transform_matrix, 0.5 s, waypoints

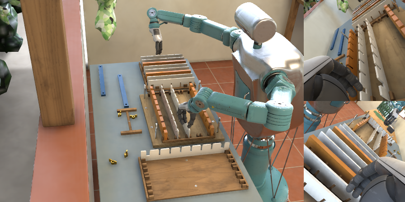R 481 -541 894, 0 0 -100, 0 100 0, 19, tips 15 30 124, 23 63 125, 6 64 126. L 496 218 928, 0 0 -100, -43 90 0, 19, tips 15 -29 125, 24 -64 125, 7 -64 125. Base. Camera 885 1473 1933, -15 -81 -56, -99 17 2
right matrix: -1.000 0.000 0.002 0.481 0.000 1.000 -0.002 -0.541 -0.002 -0.002 -1.000 0.894; gripper: 0.019; thumb: 0.015 0.030 0.124; index: 0.023 0.063 0.125; middle: 0.006 0.064 0.126
left matrix: -0.904 -0.428 -0.004 0.496 -0.428 0.904 -0.003 0.218 0.005 -0.001 -1.000 0.928; gripper: 0.019; thumb: 0.015 -0.029 0.125; index: 0.024 -0.064 0.125; middle: 0.007 -0.064 0.125
base: 0.000 0.000 0.000

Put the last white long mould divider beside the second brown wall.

right matrix: -1.000 0.000 0.002 0.481 0.000 1.000 -0.002 -0.542 -0.002 -0.002 -1.000 0.894; index: 0.023 0.064 0.125; middle: 0.006 0.064 0.125
left matrix: -0.997 -0.079 -0.001 0.512 -0.079 0.997 -0.003 0.285 0.002 -0.003 -1.000 0.905; middle: 0.007 -0.063 0.125
